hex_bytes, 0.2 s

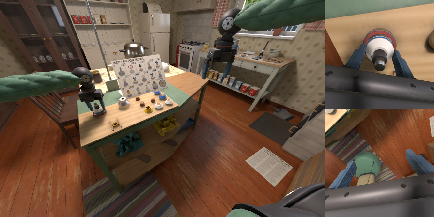R 264 208 535, 0 100 0, 97 0 23, 110. L -409 421 538, 0 100 0, 97 0 23, 59. Camera 1262, 0 62 79, 100 0 0

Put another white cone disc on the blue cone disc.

8007FF8008008008000007FF800834800800800842
